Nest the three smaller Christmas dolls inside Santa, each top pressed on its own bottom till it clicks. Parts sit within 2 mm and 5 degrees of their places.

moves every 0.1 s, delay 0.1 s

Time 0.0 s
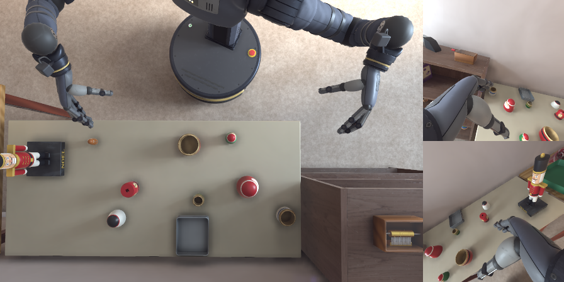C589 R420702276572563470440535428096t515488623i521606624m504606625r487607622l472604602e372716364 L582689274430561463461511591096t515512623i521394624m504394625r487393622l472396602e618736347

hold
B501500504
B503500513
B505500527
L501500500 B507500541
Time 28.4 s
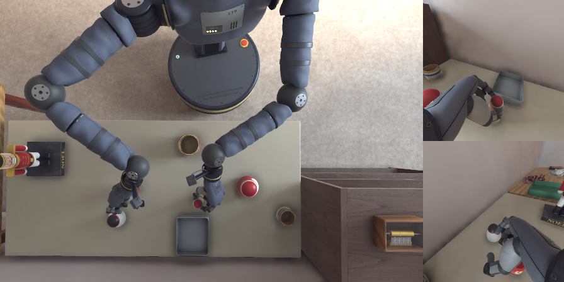C589 R431745194518578440404500471029t516517607i516577608m506543574r490541566l479539560e392684283 L490751201448575460440500580016t515474624i515431625m506455562r490457556l478458551e564724289

L500513501e502499500
L500511500e502498500
L500510500e501498499
L501510500e501498499
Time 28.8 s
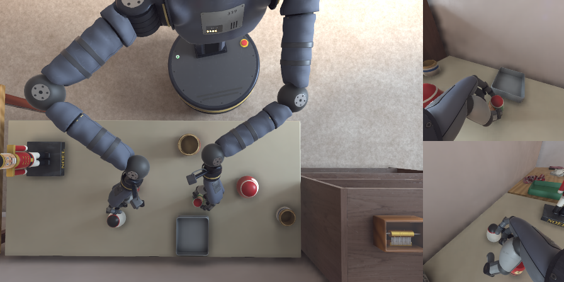C589 R431745195518578440404500471029t516517607i516577608m506543574r490541566l479539560e392684283 L490755201447575460440500580016t516474624i516431625m506455562r490457556l478458551e565724289

Le501499500
hold
L500502500
L500496500e501491496
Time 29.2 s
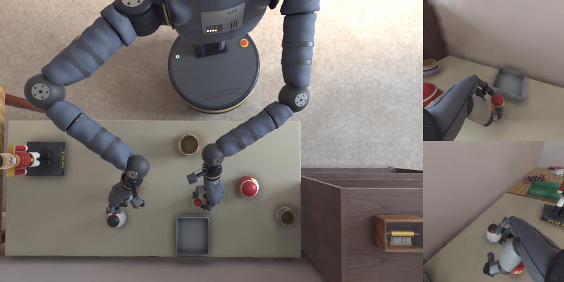C589 R431745195518578440404500471029t516517607i516577608m506543574r490541566l479539560e392684283 L490756201447575460440500580017t517474624i516431625m506455562r490457556l478458551e565722289

L500485500e505477492
L501474499e507470491
L508473499500499500500e508476493
L514479499500498500500e511486497
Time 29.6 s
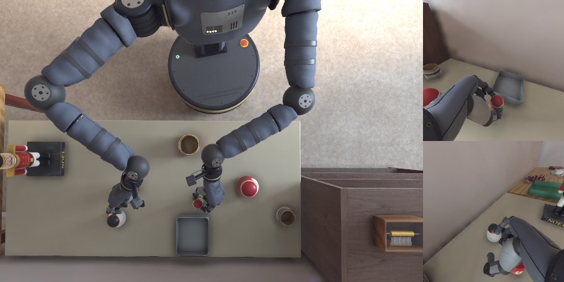C589 R431745194518578440404500471029t516517607i516577608m506543574r490541566l479539560e392684283 L490749201447575460440500580017t515474624i515431625m506455562r490457556l478458551e567715286

L515488498500497500500e510492499
L512495498e507498500
L506499499500499500500e504501501
Le501500500
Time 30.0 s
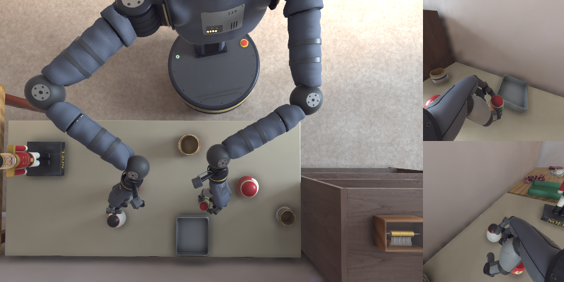C589 R431745194518578440404500471029t516517607i516577608m506543574r490541566l479539560e392684283 L496745200449575458437500578017t515474624i515431625m506455562r490457556l478458551e571711285

hold
hold
hold
hold
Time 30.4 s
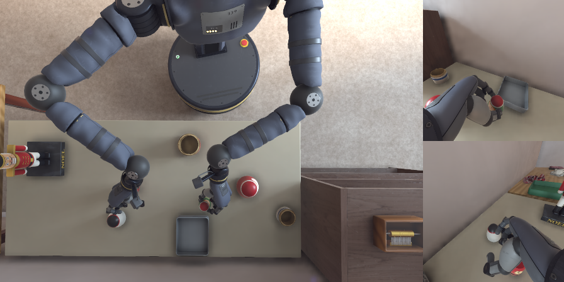C589 R431745194518578440404500471029t516517607i516577608m506543574r490541566l479539560e392684283 L496745200449575458437500577017t515474624i515431625m506455562r490457556l478458551e571711285

hold
L506499500500499500500
L513499499500497500500
L523498496500495500500
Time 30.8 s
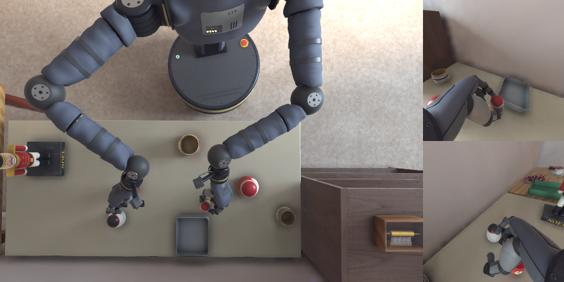C589 R431745194518578440404500471029t516517607i516577608m506543574r490541566l479539560e392684283 L498744200450575458436500577017t515474624i515431625m506455562r490457556l478458551e572711286

L531496495500494500500
L541495493500492500500e523497504
L547495493500490500500e525495505
L550494492500490500500e525496506
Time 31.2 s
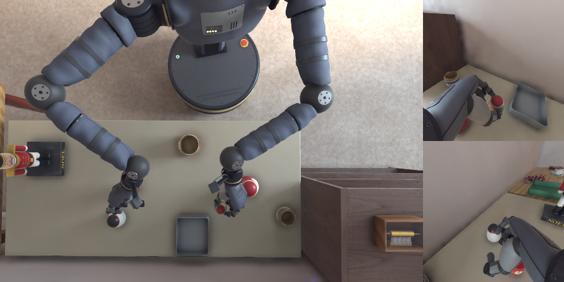C589 R431745194518578440404500471029t516517607i516577608m506543574r490541566l479539560e392684283 L512743197454575453428500570017t515474624i515431625m506455562r490457556l478458551e579711287

L551493492500490500500e525496507
L551494492500490500500e523496507
L550493492500490500500e521496507
L550494492500489500500e519496507
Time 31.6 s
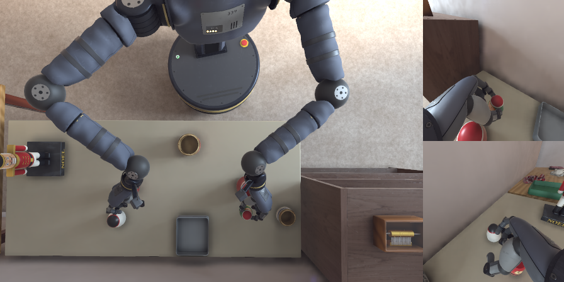C589 R431745194518578440404500471029t516517607i516577608m506543574r490541566l479539560e392684283 L534740194462575446419500558017t515474624i515431625m506455562r490457556l478458551e589709290

L550494492500489500500e517497507
L550494491500490500500e516496507
L549495492499490500500e515494506
L544497493499491500500e512496505
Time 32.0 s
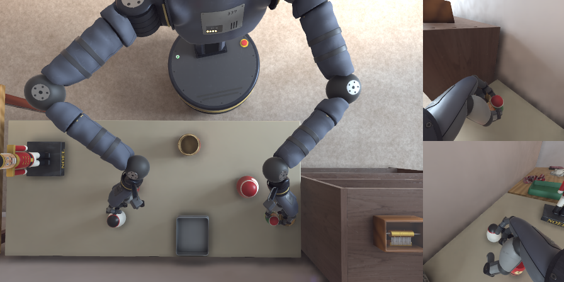C589 R431745194518578440404500471029t516517607i516577608m506543574r490541566l479539560e392684283 L556738190470575441411500545017t515474624i515431625m506455562r490457556l478458551e597707293

L535500494500493500500
L524503496500495500500
L513505498500497500500
L505505499
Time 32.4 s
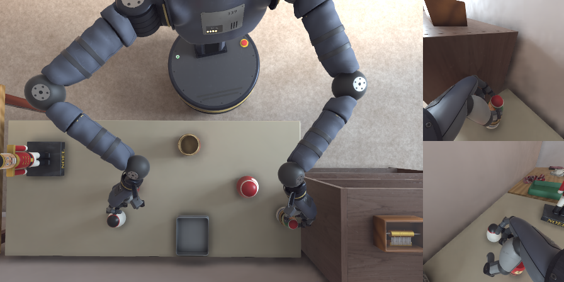C589 R431745194518578440404500471029t516517607i516577608m506543574r490541566l479539560e392684283 L570739188476575438407500536017t515474624i515431625m506455562r490457556l478458551e601707295

L501503500
hold
hold
hold
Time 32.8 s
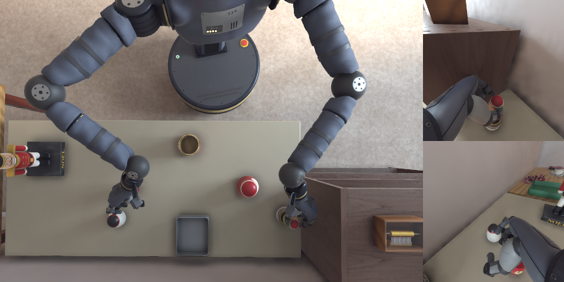C589 R431745194518578440404500471029t516517607i516577608m506543574r490541566l479539560e392684283 L570740187476575438407500536017t515474624i515431625m506455562r490457556l478458551e601707295

hold
L500505501
L500511501
L500519501
L500524500
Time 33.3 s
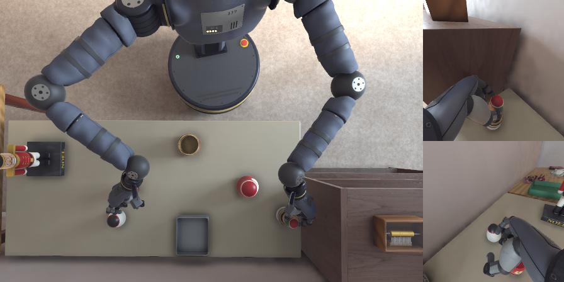C589 R431745194518578440404500471029t516517607i516577608m506543574r490541566l479539560e392684283 L570742188476575438407500536017t515474624i515431625m506455562r490457556l478458551e601709295

L500524500
L500520500e497507500
L499513500
L500508500
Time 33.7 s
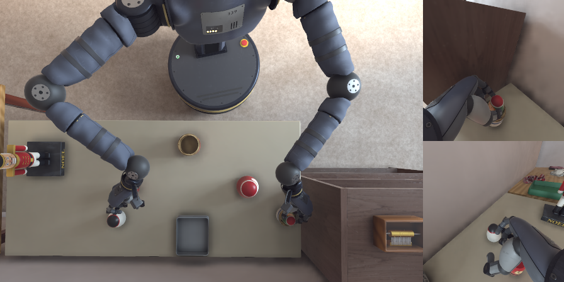C589 R431745194518578440404500471029t516517607i516577608m506543574r490541566l479539560e392684283 L570752188476575438407500536017t515474624i515431625m506455562r490457556l478458551e600713296

L500505501
hold
L500500500
hold
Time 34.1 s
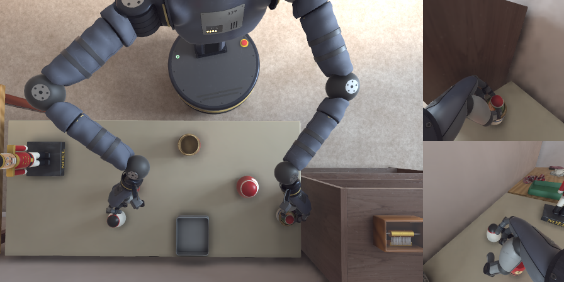C589 R431745194518578440404500471029t516517607i516577608m506543574r490541566l479539560e392684283 L570754188476575438407500536017t515474624i515431625m506455562r490457556l478458551e600714296

hold
hold
Rt500500501i499501502
Rt501496508i498507510
Rt503487515i498517516
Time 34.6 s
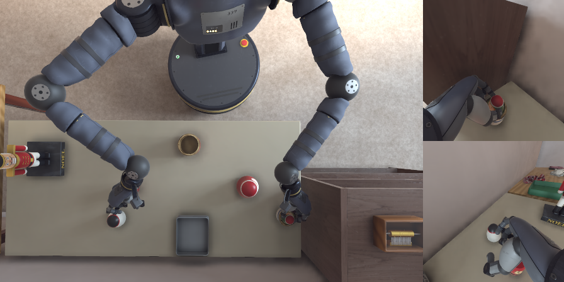C589 R431745194518578440404500471029t516516607i516578609m506543574r490541566l479539560e392684283 L570754188476575438407500536017t515474624i515431625m506455562r490457556l478458551e599714296

Rt499477515i499522513
Rt498477509i501517506
Rt498485502i501509500
Ri501505499
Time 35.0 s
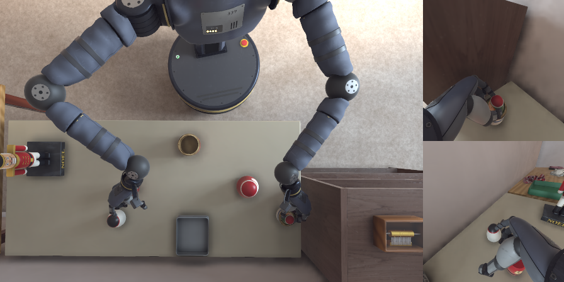C589 R431745194518578440404500471065t516492624i515602624m506543574r490541566l479539560e392684283 L570754188476575438407500536017t515474624i515431625m506455562r490457556l478458551e599714296

Rt500497499
hold
hold
hold
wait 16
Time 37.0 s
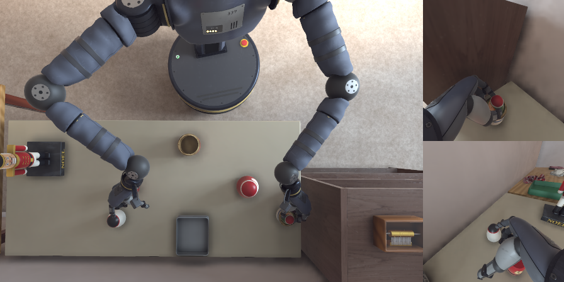C589 R431745194518578440404500471072t515488623i515606623m506543574r490541566l479539560e392684283 L570754188476575438407500536017t515474624i515431625m506455562r490457556l478458551e599714296

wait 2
R495500500t500504501i500496501 L500500500500499500500t500488497i501512497
R488500499499499500500t500515502i500483502 Lt500495499i500505499
R477499498498498499500t500517502i500482502 Lt500501500i500499500
R468499498498497499500t500514501i500486501 L500498501t500502500i500498500
R462498499498496499500t500502500i500498500 L500493502t500503500i500497500
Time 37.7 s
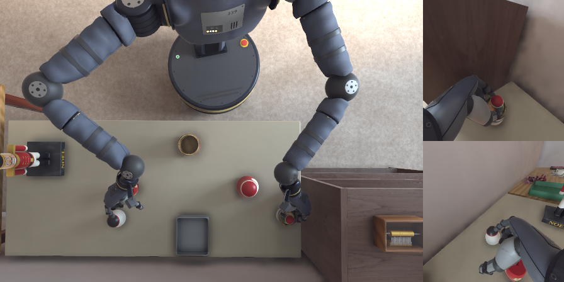C589 R426745194519577440405500470053t516500625i515592625m506543574r490541566l479539560e389685287 L570754188477575438406500535018t515475624i515430625m506455562r490457556l478458551e599714296

R461498499497495499500t500503500i500496500m500500498r500500498l500500498 L501487502t500504500i500496500
R468502496497496499500t499500500i500501500m500500501r500499500l501500500 L501480504t500511500i500491500m500501504r500501502l500501501
R478509494498497500500t499505500i500496500m500500499r500500499l500500499 L501476508500499500500t500513500i500490500m500501506r500502506l501502505
R490511493t500501500i500501500m500500501r500500501l500500501 L502480518500498500500t500510500r500501505l500501503e514492506
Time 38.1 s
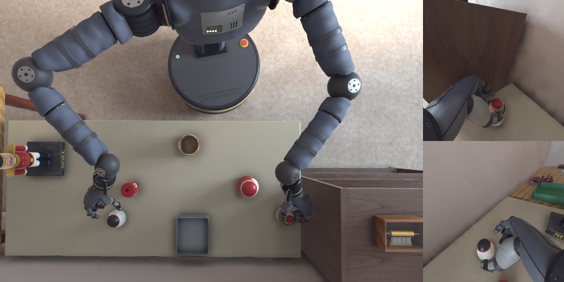C589 R411745193524575438407500464045t515505625i515586626m506543573r490540565l479539559e381687296 L570749189477575438406500535025t515480624i515425625m506455563r490457556l478458551e601712296

R498510494i500498500 L502488529500497500500i500496500m500500506r500501503l501502506e520494511
R501505496t500502500i500496500m500500498r500500498l500500499 L503496540500496500500m500500506r500500502e523500516
R501502499t500499500i500499500m500500501r500500501l501500500 L504502547500495500500r500500502e524504519
Rt500503500i500497500m500500499r500500499l501500499 L506505550500495500500r500500502l500500502e524506521
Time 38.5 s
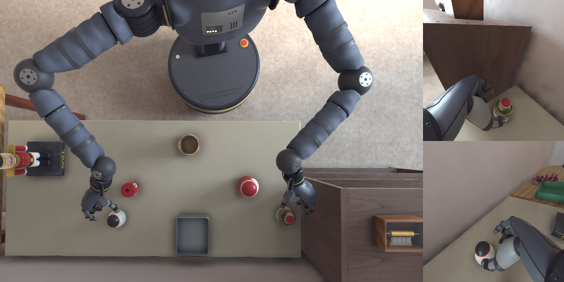C589 R408749190525575438407500463042t515507625i515585626m506543573r490540565l478539559e382688295 L571743200479575437405500531038t515490624i515417625m506456571r490459562l479461557e608710300

Rt500500499i500503500m500500502r500500501l500500501 L509505549500495500500r500500502e523506522
R500500500l500500501 L514505548500495500500r500500502l500500501e524504525
L519504546501495500500r500500502e524502527
Rt500499500 L526505542501495500500e525501530
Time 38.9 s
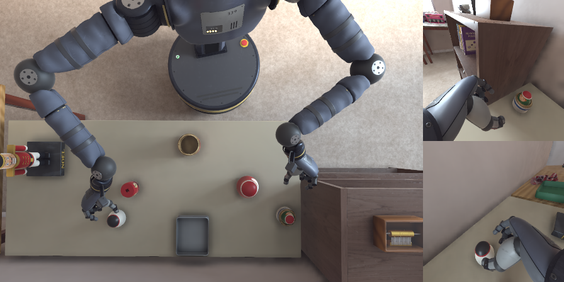C589 R408749190524575438407500463041t515508624i515585626m506543574r490540565l479539559e382689295 L575744221484574435403500524039t515490624i515417625m506456574r490459564l478461559e619712310

L531504538500495500500m500501501r500501501e526498533
L531504531r500501501
L528502524501498500500
L522501516501498500500
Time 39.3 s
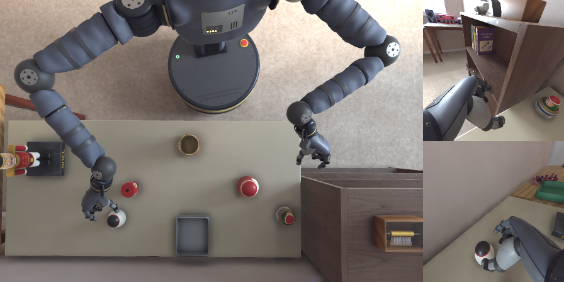C589 R408749190524575438407500463043t515507624i515586626m506543575r490540566l479539560e382689295 L587746237488574434402500518039t515490624i515417625m506457574r490460566l478461559e629712324

L514501509
L506501504
L502500501
hold
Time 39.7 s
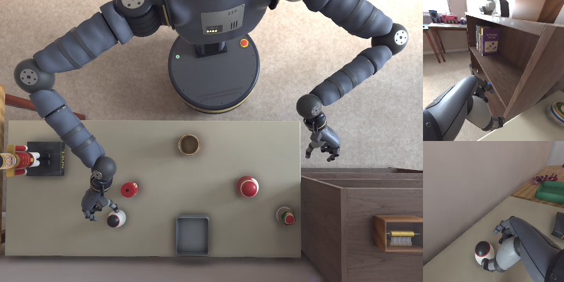C589 R408749190524575438407500463043t515507624i515586626m506543575r490540566l479539560e382689295 L594747242490575434401500516038t515490624i515417625m506457575r490460566l479461559e633711331

hold
R501504498
R502509495
R504516490e509499488
R506520487
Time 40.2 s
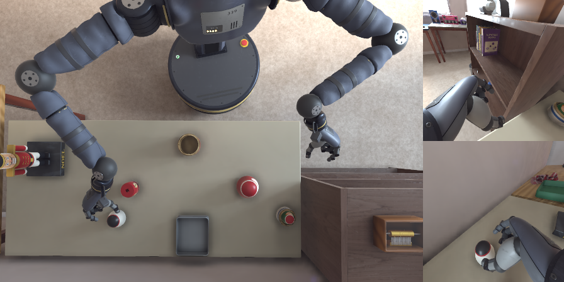C589 R408751189524575438407500463043t515507624i515586626m506543575r490540566l479539560e383689294 L594746242490575434401500516038t515490624i515417625m506457575r490460566l479461559e633711331

R505519488
R504516491
R502511494
R502508496
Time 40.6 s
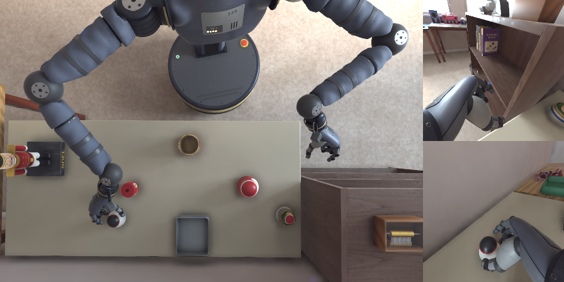C589 R411759184524575438407500463043t515507624i515586626m506543575r490540566l479539560e388690287 L594746242490575434401500516038t515490624i515417625m506457575r490460566l479461559e633711331

hold
hold
hold
hold
hold
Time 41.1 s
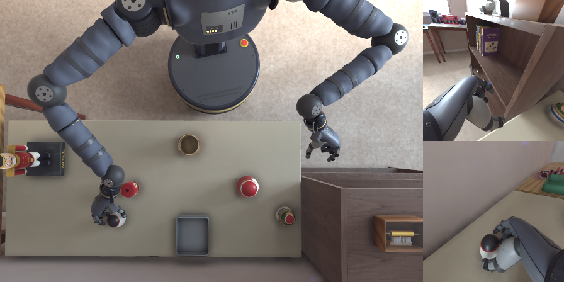C589 R411761183524575438407500463043t515507624i515586626m506543575r490540566l479539560e389691286 L594746242490575434401500516038t515490624i515417625m506457575r490460566l479461559e633711331

Rt500505500i500496500
hold
Rt500505500i500496500
Rt500504500i500496500
Rt500504500i500496500
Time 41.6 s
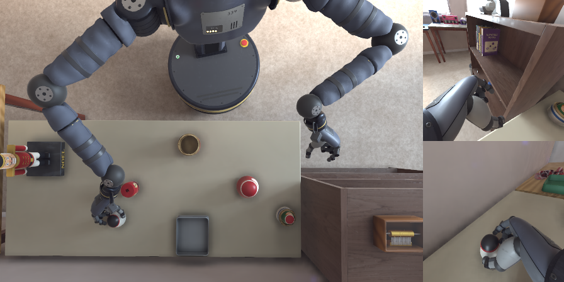C589 R411761183524575438407500463036t515512624i515582626m506543575r490540566l479539560e389691286 L594746242490575434401500516038t515490624i515417625m506457575r490460566l479461559e633711331

Ri500495500
Rt500503500i500495500
Rt500504500i500495500
Ri500494500
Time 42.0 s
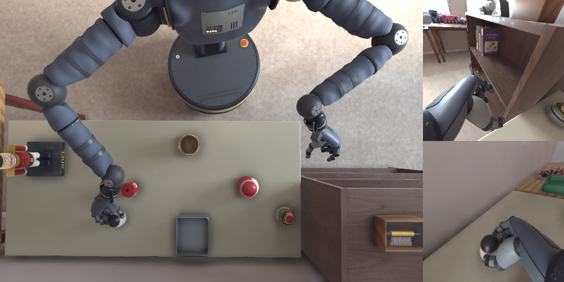C589 R411761183524575438407500463029t515516624i515576626m506543575r490540566l479539560e389691286 L594746242490575434401500516038t515490624i515417625m506457575r490460566l479461559e633711331

R500500500t500502500i500497499
Rt501508499i501491498m500500498r500500499l500500498
Rt501515498i502485497m500500497r500500497
Rt501518497i502483497m500500497l501500497
Rt501518497i502483497m500500497r500500497l501501497
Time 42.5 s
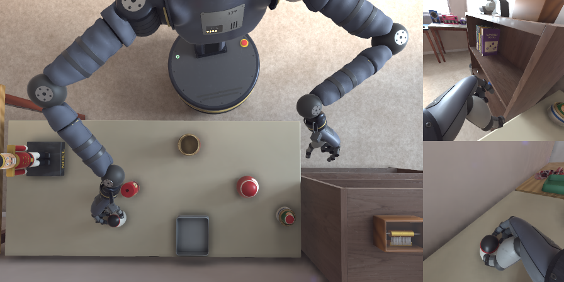C589 R411761183524575438407500463027t515516624i515574625m506543573r490540565l479539558e389691286 L594746242490575434401500516038t515490624i515417625m506457575r490460566l479461559e633711331

R500500500t501519497m500500497r500500497
Rt501518497i501483496m500500497r500500497l500500498
Rm500500497r500500497l500500498
R500497500
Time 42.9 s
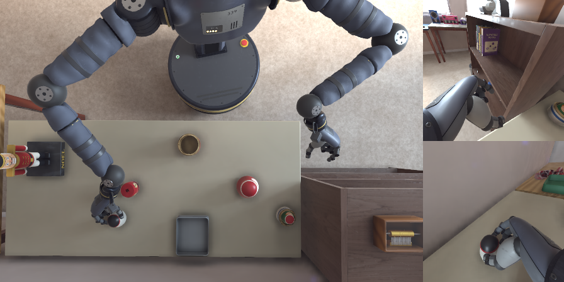C589 R411761183524575438407500463026t515517624i515574625m506543569r490540561l479540555e389691286 L594746242490575434401500516038t515490624i515417625m506457575r490460566l479461559e633711331

R500491500m500500497r500501497l500501498
R505484500500499499500
R515479500500497500500m500500497l500501498
R529479501500495500500r499501499
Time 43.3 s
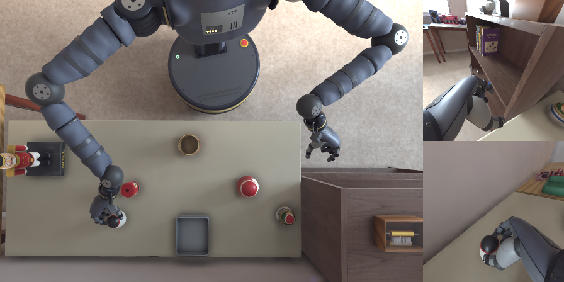C589 R413756183526575438407500462027t515517624i514574625m506543566r491541558l479540553e389690287 L594746242490575434401500516038t515490624i515417625m506457575r490460566l479461559e633711331

R542483501500493500500
R550489500500491500500m500501498r499501499l500501499e512491488
R553493500500491500500
R553495501500491500500
